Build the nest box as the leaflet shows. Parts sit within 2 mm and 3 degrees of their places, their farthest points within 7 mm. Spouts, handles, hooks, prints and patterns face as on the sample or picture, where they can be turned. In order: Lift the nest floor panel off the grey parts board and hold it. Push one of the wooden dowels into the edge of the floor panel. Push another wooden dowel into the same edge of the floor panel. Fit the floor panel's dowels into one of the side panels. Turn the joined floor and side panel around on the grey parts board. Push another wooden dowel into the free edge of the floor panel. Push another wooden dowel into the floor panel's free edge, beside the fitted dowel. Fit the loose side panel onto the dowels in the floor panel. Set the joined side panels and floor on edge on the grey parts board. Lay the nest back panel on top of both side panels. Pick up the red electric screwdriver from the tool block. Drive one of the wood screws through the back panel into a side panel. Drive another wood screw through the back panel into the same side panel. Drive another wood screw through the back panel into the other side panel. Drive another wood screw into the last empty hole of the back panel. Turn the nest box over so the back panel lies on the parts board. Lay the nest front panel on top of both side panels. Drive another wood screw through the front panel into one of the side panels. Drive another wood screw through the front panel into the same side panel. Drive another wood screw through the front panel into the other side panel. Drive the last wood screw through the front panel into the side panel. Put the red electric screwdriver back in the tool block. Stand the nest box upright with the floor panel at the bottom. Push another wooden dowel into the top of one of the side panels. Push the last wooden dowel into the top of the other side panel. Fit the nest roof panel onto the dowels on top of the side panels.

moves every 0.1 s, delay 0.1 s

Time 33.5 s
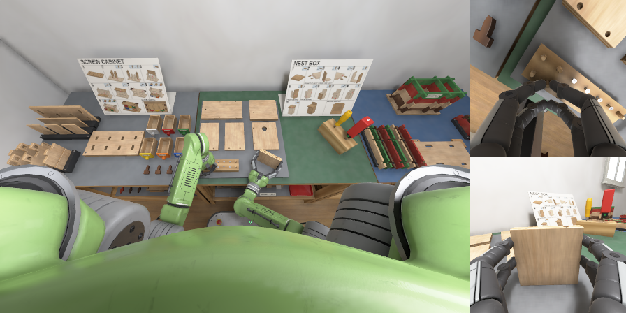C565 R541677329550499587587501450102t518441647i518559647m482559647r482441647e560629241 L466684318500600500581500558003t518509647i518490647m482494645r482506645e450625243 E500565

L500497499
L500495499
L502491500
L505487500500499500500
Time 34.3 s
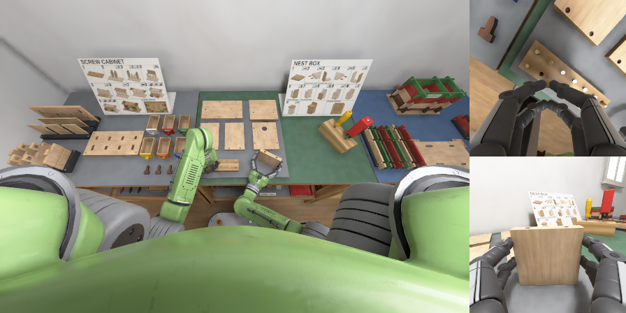C565 R541677329550499587587501450102t518441647i518559647m482559647r482441647e560629241 L472676319500600500580500561003t518509646i518490647m482494645r482506645e450623245 E500565

L546481508499492500500
L547482508499492499500
L548482508500492499500
L548481508501492499500
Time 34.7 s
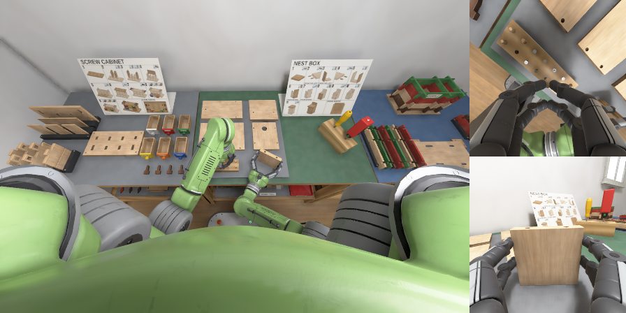C565 R541677329550499587587501450102t518441647i518559647m482559647r482441647e560629241 L491668322499600500572501569003t518509646i518490647m482494645r482506645e455621256 E500565

L548481508500492499500
L547482508500492499500
L547483507500492500500
L547484507500492499500
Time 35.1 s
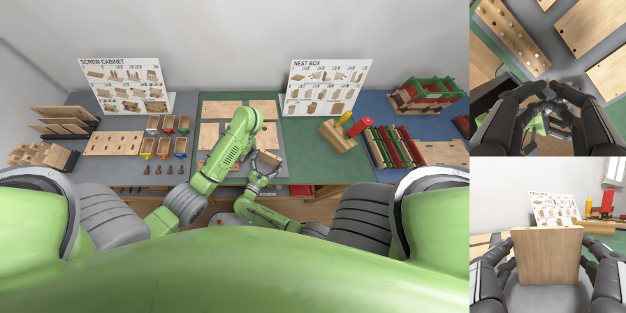C565 R541677329550499587587501450102t518441647i518559647m482559647r482441647e560629241 L512660326500600500563500578003t518509646i518490647m482494645r482506645e467617268 E500565

L546486508501492499500
R500499499 L543489507501492499500
L535493505500494499500
L526498504500496499500
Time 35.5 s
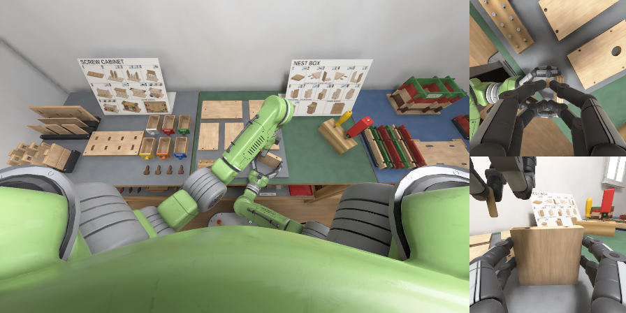C565 R541677328550499587587501450102t518441647i518559647m482559647r482441647e560629241 L532654330499600500553501585003t518509646i518490647m482494645r482506645e480612277 E500565

L514501502501497499500
L505502500
hold
hold
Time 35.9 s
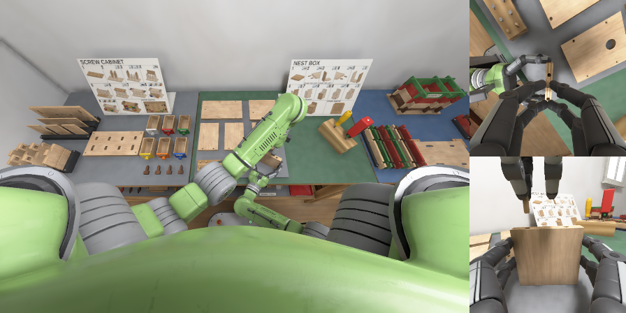C565 R541677328550499587587501450102t518441647i518559647m482559647r482441647e560629241 L540654331499600500549500587003t518509646i518490647m482494645r482506645e486611280 E500565

L499500499
hold
hold
hold
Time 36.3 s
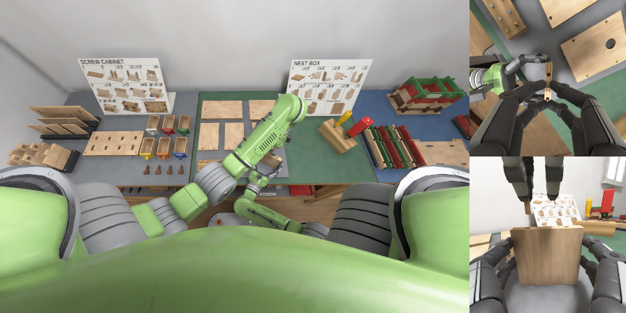C565 R541677328550499587587501450102t518441647i518559647m482559647r482441647e560629241 L540654331500600500549500587003t518509646i518490647m482494645r482506645e486611280 E500565

hold
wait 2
L498499499
hold
hold
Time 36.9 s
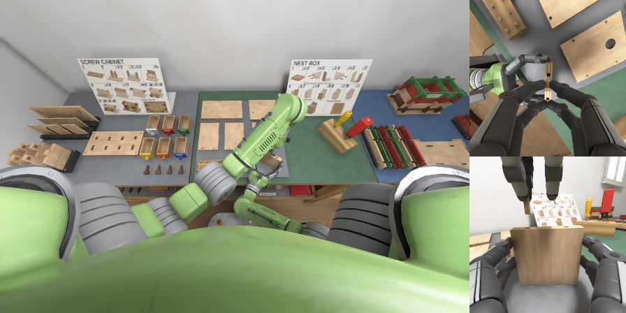C565 R541677328550499587587501450102t518441647i518559647m482559647r482441647e560629241 L540654331500600500549500587003t518509646i518490647m482494645r482506645e486611280 E500565

hold
L498501499
L498504500
L498508501
L498510501501500500500
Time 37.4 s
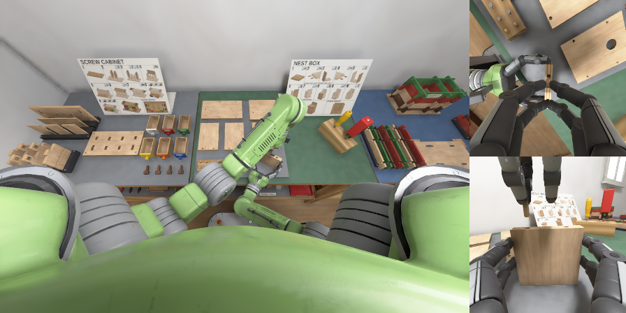C565 R541677328550499587587501450102t518441647i518559647m482559647r482441647e560629241 L540656332500600500549500587003t518509646i518490647m482494645r482506645e485612280 E500565

L499509500
L499507500
L499504500
L499504499
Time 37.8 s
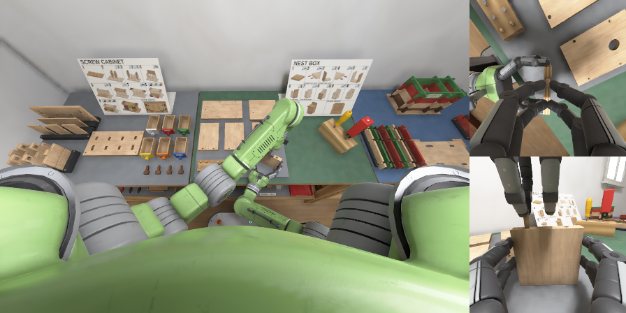C565 R541677328550499587587501450102t518441647i518559647m482559647r482441647e560629241 L539660332500600501549499587003t518509646i518490647m482494645r482506645e485614280 E500565

L499504499
L499504499
L499504499
hold
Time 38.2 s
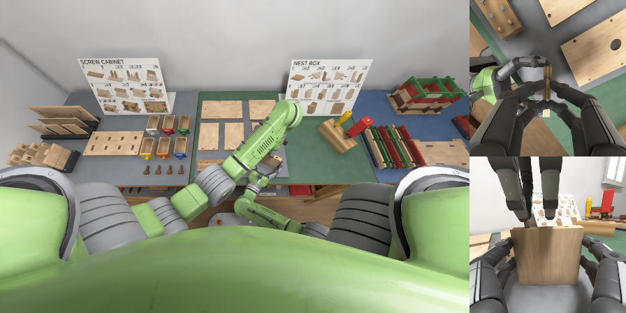C565 R541677329550500587587501450102t518441647i518559647m482559647r482441647e560629241 L540661332500600501549499587003t518509646i518490646m482494645r482506645e485615280 E500565

L498502498
hold
hold
L499501499
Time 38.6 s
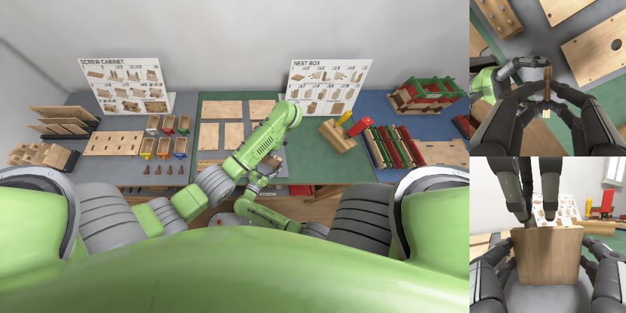C565 R541677329550500587587501450102t518441647i518559647m482559647r482441647e560629241 L539662332500600501549499587002t518509646i518490646m482494645r482506645e485615280 E500565

hold
hold
L499499499
hold
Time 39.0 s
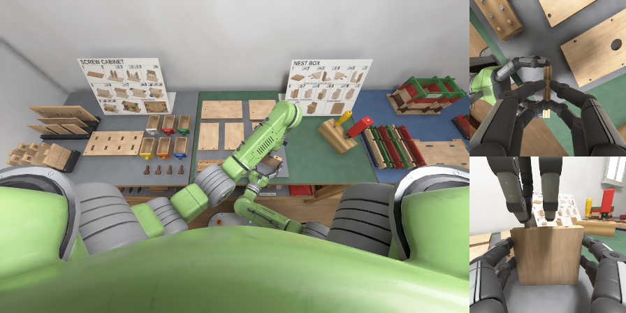C565 R541677329550499587587501450102t518441647i518559647m482559647r482441647e560629241 L540662332500600501549499587002t518509646i518490646m482494645r482506645e485615280 E500565

hold
hold
Lt500493497i500510497m500507497r500493497
L499500498t500497499i500504499m500503499r500497499
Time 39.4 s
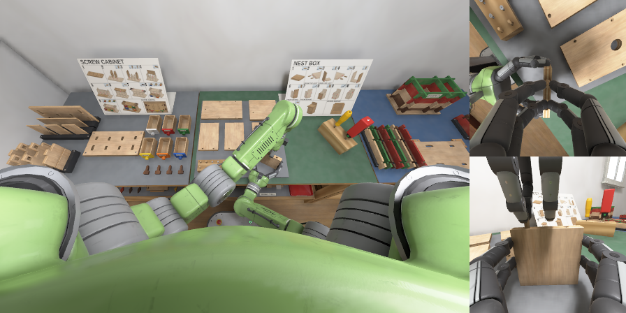C565 R541677328550500587587501450102t518441647i518559647m482559647r482441647e560629241 L539661332500600501549499587003t518509646i518490646m482494645r482506645e485615280 E500565

L499501498t500501500i500500499m500499500r500501500
Li500499500
L499501499t500502500i500498500m500498500r500502500
Lt500502500i500498500m500498500r500502500
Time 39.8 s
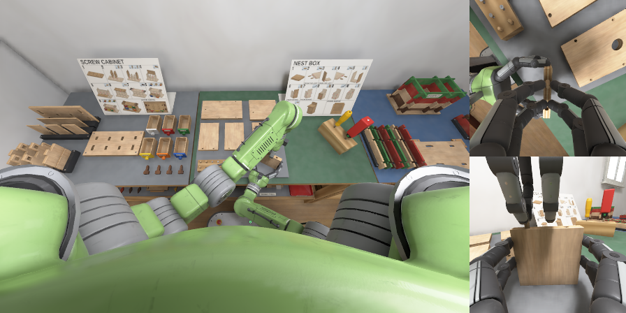C565 R541677328550499587587501450102t518441647i518559647m482559647r482441647e560629241 L539662332500600501549499587006t518511647i518489647m482493646r482507646e485615280 E500565

Lt500504500i500496500m500496500r500504500
Li500497500m500496500r500504500
Li500498500m500495500r500505500
Lm500496501r500504501
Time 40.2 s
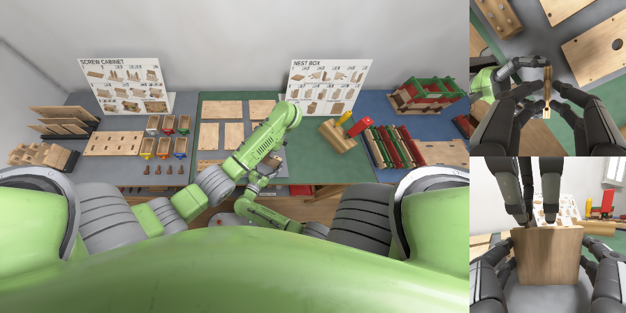C565 R541677328550499587587501450102t518441647i518559647m482559647r482441647e560629241 L539662332500600501549499587013t518514647i518485647m482489646r482511646e485615280 E500565

hold
L499498499
L499496499m500499500r500501500
L499493499
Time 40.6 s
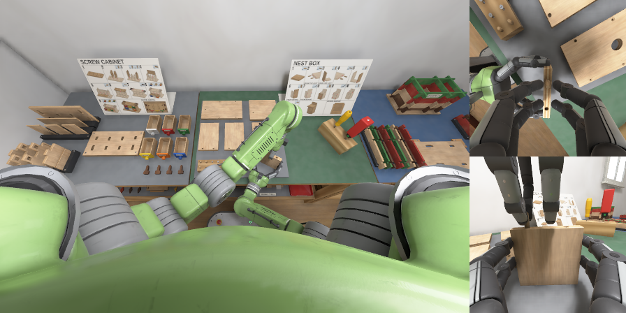C565 R541677328550499587587501450102t518441647i518559647m482559647r482441647e560629241 L539662332500600501549499587013t518515647i518485647m482486647r482514647e485615280 E500565

L499489499499500500500
L499488499
L499490499
L499494498
